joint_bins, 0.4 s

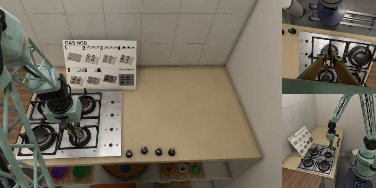R joints -8 17 140 -3 24 10, 487 61 121, 1 -2 -100, -2 100 -2, 7. Torso joints 101. Camera 30 -201 1005, 61 -4 -79, -3 -100 3

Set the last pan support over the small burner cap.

124 138 135 128 111 132 0 128
